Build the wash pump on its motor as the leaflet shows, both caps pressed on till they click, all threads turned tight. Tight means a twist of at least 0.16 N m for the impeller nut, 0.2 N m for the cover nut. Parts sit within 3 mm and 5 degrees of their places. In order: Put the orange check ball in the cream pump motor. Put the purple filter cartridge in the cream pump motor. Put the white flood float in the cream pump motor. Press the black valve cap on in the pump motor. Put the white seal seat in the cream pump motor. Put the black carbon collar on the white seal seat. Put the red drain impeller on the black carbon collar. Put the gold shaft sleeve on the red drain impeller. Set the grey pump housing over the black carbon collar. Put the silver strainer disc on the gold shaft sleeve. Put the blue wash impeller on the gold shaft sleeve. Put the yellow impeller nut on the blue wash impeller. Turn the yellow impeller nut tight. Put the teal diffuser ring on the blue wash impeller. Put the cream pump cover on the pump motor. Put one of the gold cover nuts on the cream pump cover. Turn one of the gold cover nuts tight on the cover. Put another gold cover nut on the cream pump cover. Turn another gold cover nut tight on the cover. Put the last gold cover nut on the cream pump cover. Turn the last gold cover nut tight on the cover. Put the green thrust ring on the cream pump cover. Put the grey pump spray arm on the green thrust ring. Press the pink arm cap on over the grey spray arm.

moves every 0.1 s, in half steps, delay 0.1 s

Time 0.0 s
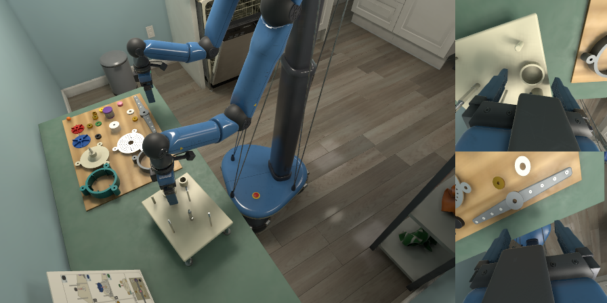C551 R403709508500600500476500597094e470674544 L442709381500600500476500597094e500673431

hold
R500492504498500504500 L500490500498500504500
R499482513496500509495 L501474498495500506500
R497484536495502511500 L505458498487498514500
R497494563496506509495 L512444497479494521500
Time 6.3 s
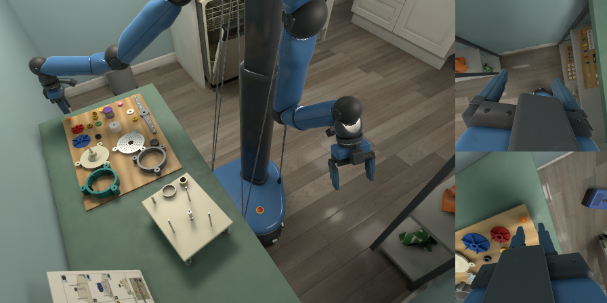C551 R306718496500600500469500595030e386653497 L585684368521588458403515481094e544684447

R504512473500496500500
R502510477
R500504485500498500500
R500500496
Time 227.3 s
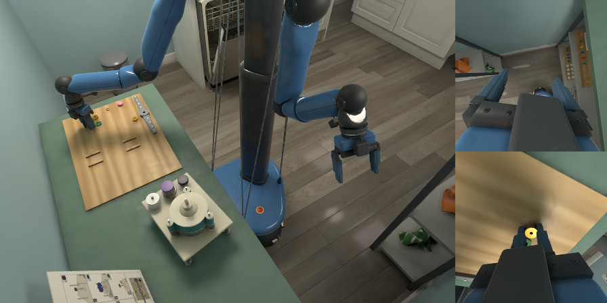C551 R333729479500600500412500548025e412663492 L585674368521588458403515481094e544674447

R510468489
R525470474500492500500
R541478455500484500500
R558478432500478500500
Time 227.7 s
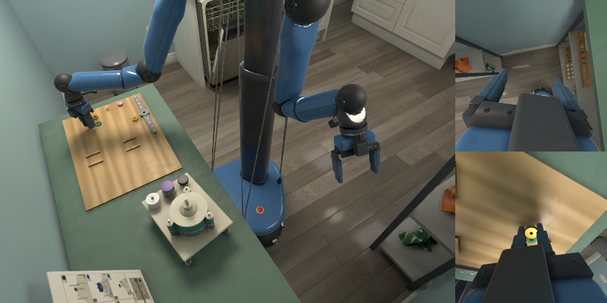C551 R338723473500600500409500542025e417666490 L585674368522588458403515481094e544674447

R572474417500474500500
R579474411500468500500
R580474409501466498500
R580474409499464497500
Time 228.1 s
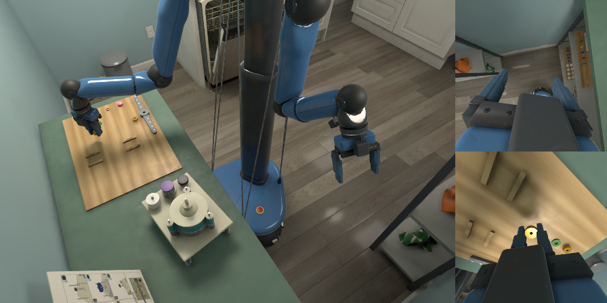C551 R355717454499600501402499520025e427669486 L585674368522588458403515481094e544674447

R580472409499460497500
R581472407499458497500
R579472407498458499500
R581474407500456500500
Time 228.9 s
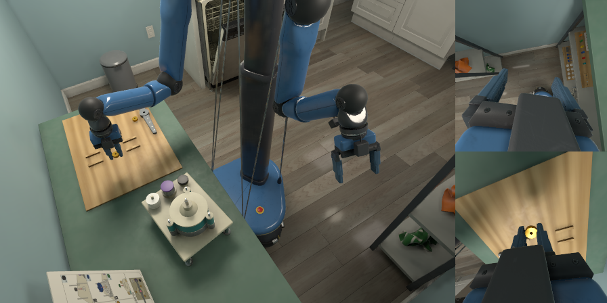C551 R392704411499600500412500452025e436669474 L585674368522588458403515481094e544674447

R579472407497454501500
R579472407496454500500
R579472407496456500500
R581472407497456501500
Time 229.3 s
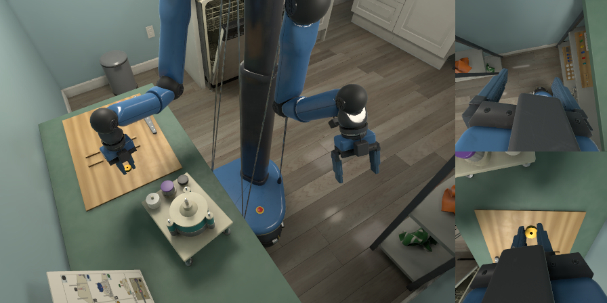C551 R408699393499600498431498428025e439665463 L585674368522588458403515481094e544674447

R581472407500456500500
R581472407503458499500
R580472409504460497500
R580470409503462499500
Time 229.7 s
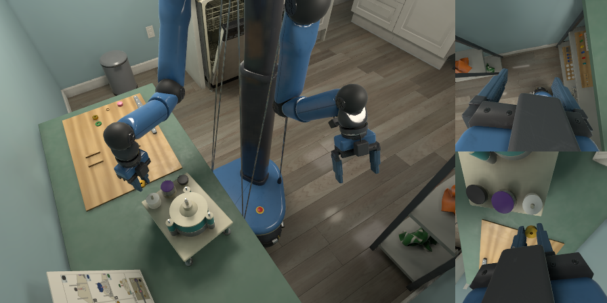C551 R426693372500600500457500410025e443657447 L585674368522588458403515481094e544674447

R578470408500464500500
R576472412498468499500
R571474418498472499500
R562476429498478499500
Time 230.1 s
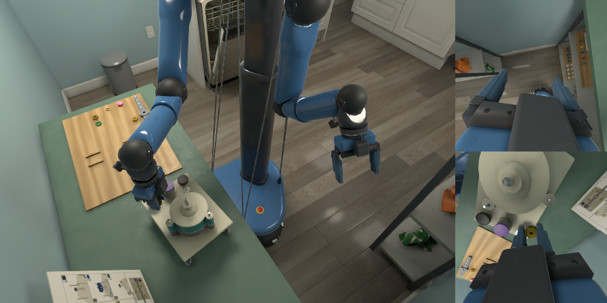C551 R442687353500600501481501402024e449643431 L585674368521588458403515481094e544674447

R549482443498484499500
R530494463498490499500
R516502479
R506504492500498500500
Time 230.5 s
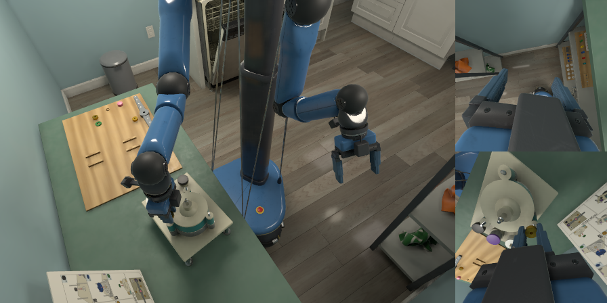C551 R451686343500600500490500401024e452634423 L585675368521588458403515481094e544674447

hold
hold
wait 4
R497500501
R496504500
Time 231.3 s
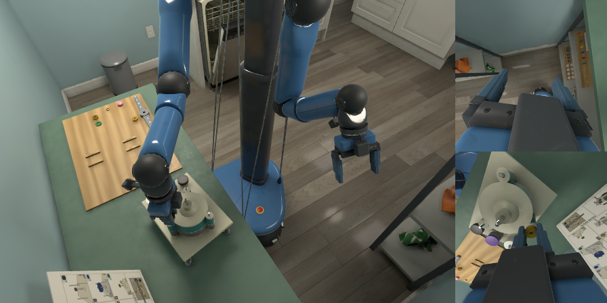C551 R450686343500600500490500400024e452634423 L585674368521588458403515481094e544674447

R494506499
R494506499498500499500
R493506501
R492508503
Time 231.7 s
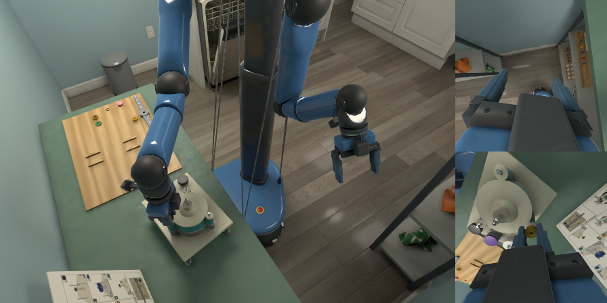C551 R449688343500600500490500400024e452634423 L585674368521588458403515481094e544674447

R493504501
hold
R500500500
R502506501
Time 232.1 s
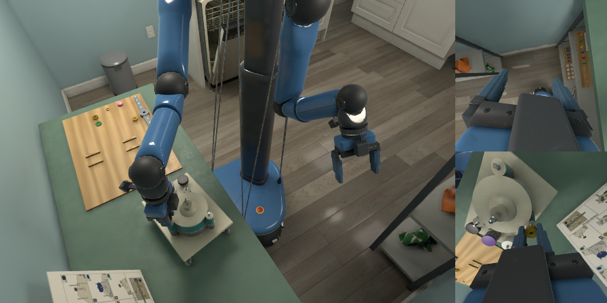C551 R448688343500600500490500400024e451634423 L585674368521588458403515481094e544674447

R502508501
R500508500
R500508500
R500508500
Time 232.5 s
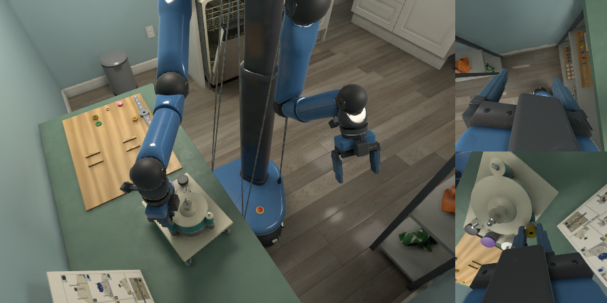C551 R448690343500600500490500400024e451634423 L585674368521588458403515481094e544674447

R500508500
R500506500
R500498500
hold
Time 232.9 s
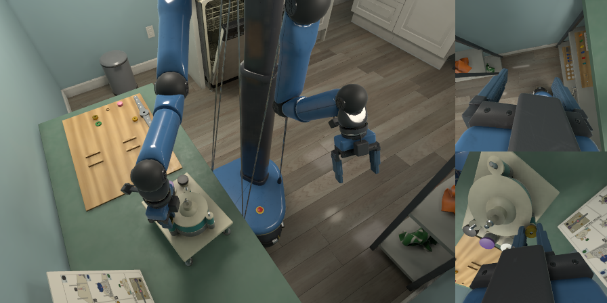C551 R448691344500600500490500400024e451634423 L585674368521588458403515481094e544674447

hold
hold
hold
hold
R501498498500548500500
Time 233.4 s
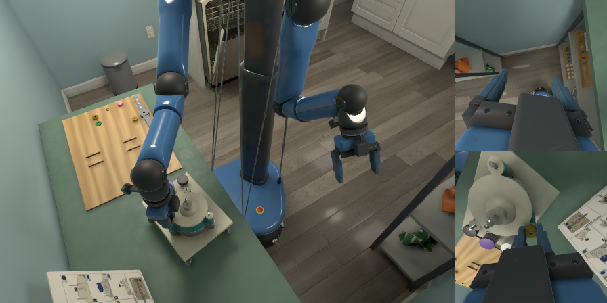C551 R448691344500600500490500400024e451634424 L585674368521588458403515481094e544674447

R501498498500596500500
R501498498500612500500
R501498498500614500500
R501498498500614500500
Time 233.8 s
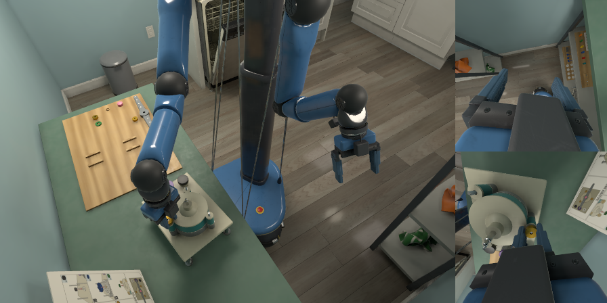C551 R448691344500600500430500429024e451634423 L585674368521588458403515481094e544674447

R499498497500614500500
R499498497500614500500
R498498499498614499500
R498498499498612499500
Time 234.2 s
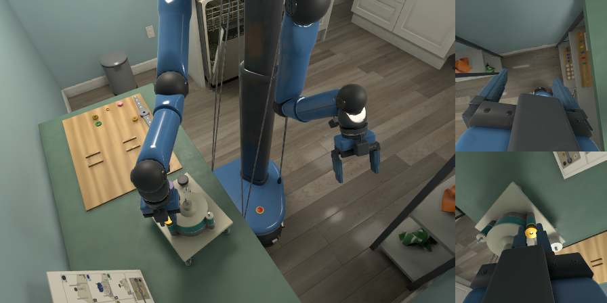C551 R448692344500600500400500508024e451634423 L585674368521588458403515481094e544674447

R498498499500612500500
R498498499500614500500
R498498499500614500500
R498498499500614500500
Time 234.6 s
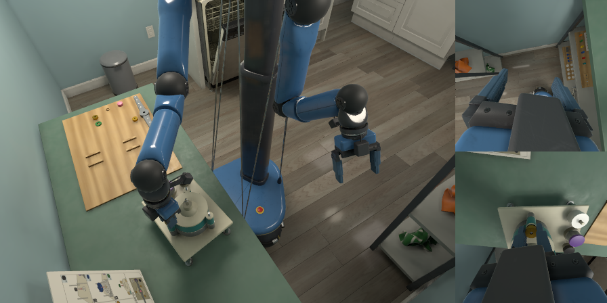C551 R448692344500600500441500581024e451634423 L585674368521588458403515481094e544674447

R498498499500614500500
R497498501500614500500
R497498501500614500500
R497498501500614500500
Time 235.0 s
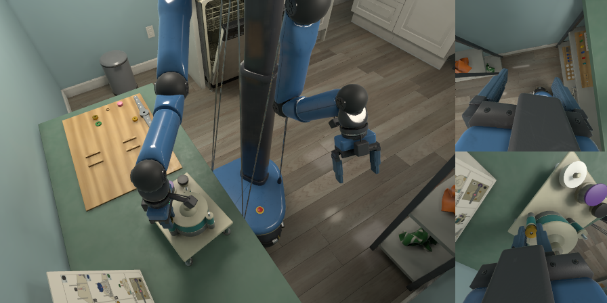C551 R448692344500600500524500597024e451634424 L585674368521588458403515481094e544674447

R499498502500614500510
R499498502500614500509
R499498502500604500500
R499498502500564500500
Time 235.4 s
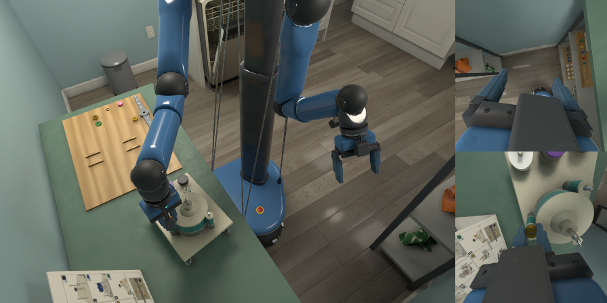C551 R448692344500600500589500545024e451635424 L585675368521588458403515481094e544674447

R499498502500522500500
R500500500500504500500
hold
hold
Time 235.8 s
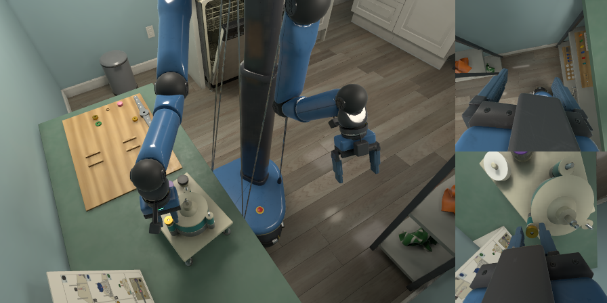C551 R448691344500600500596500527034e451635424 L585674368521588458403515481094e544674447

hold
hold
hold
R501500503500452500500
R501500503500404500500
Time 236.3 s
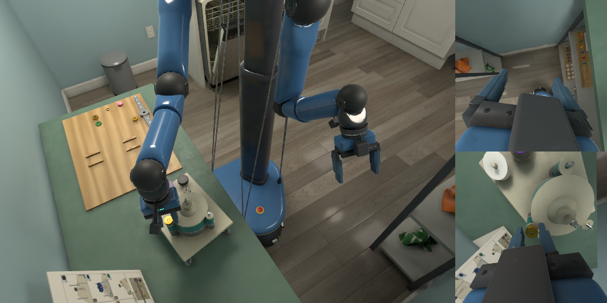C551 R448691344500600500595500532033e451635424 L585674368521588458403515481094e544674447

R500500500500388500500
R500498500500386500500
R500498500500386500500
R500500500500386500500
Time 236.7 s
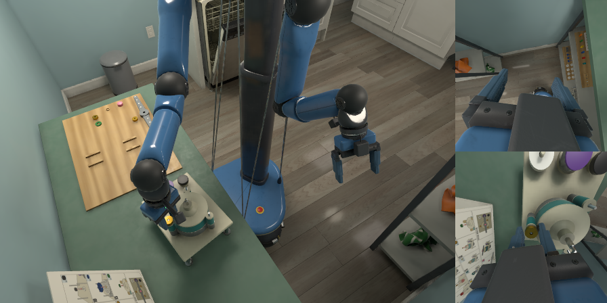C551 R448691344500600500538500593033e451635424 L585674368521588458403515481094e544674447

R500500500500386500500
R500500500500388500500
R500500500500388500500
R500498500500386500500
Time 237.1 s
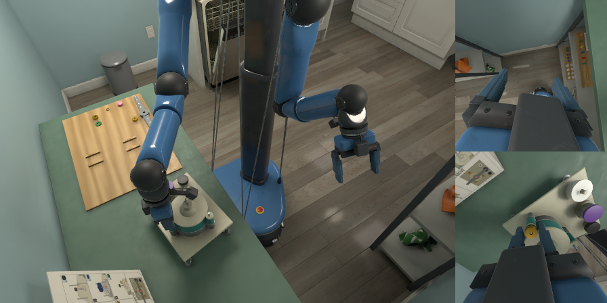C551 R448692344500600500454500589033e451634424 L585674368521588458403515481094e544674447

R500498500500386500500
R500500500500386500500
R500500500500386500500
R500500500500388500500
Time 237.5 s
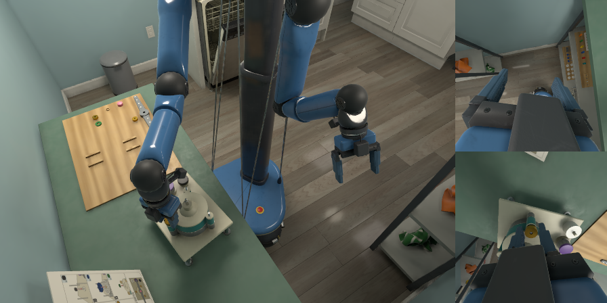C551 R448692344500600500402500522033e451634423 L585674368521588458403515481094e544674447

R500500500500388500500
R500500500500386500500
R500500500500386500500
R502500501500386500500
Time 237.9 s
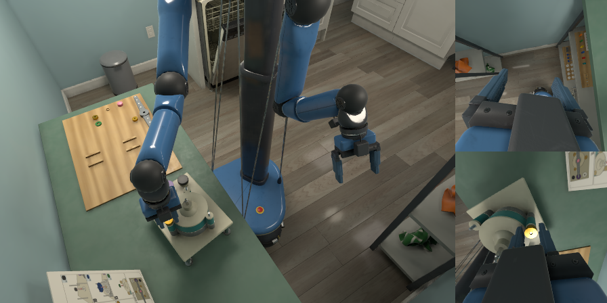C551 R448692343500600500427500432033e451634423 L585674368521588458403515481094e544674447

R502498501500386500500
R500498500498388499500
R500500500498388499500
R499502502499386502500
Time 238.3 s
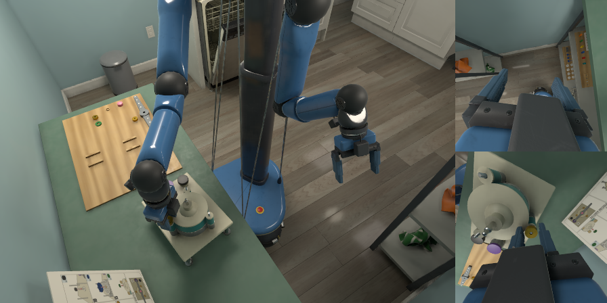C551 R448692343501600500494500400033e451634423 L585674368521588458403515481094e544674447

R499500502499386502500
R500498500500386500479
R500500500500386500500
R500500500500404500500
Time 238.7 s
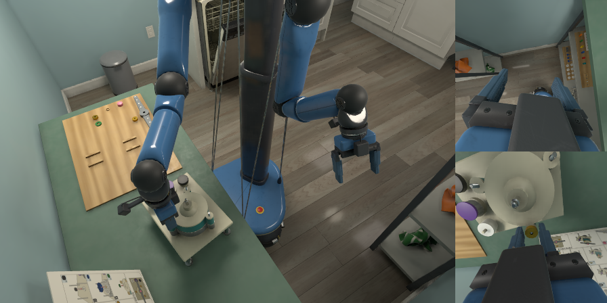C551 R448692343500600500572500431033e451634423 L585674368521588458403515481094e544674447

R500500500500484500500
R500498500500568500500
R500498500500606500500
R500498500500614500500
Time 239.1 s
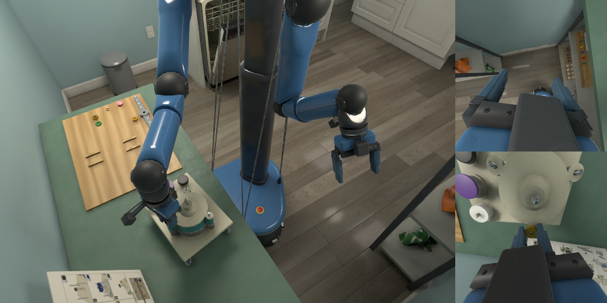C551 R448692344500600500559500419025e451634423 L585674368521588458403515481094e544674447

R500498500500614500500
R500498500500612500500
R500498500500612500500
R500498500500614500500
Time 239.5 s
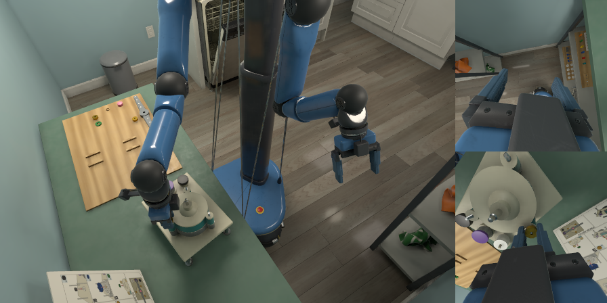C551 R448692344500600500488500401025e451634424 L585674368521588458403515481094e544674447

R500498500500614500500
R500498500500614500500
R500498500500614500500
R500498500500614500500
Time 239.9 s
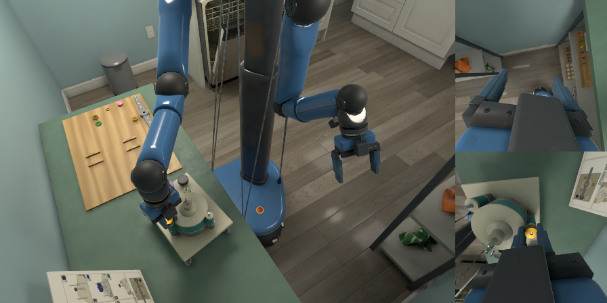C551 R448692344500600500416500445025e451634424 L585674368521588458403515481094e544674447

R501498498500614500500
R501498498500614500500
R500498500500614500500
R500498500500614500500
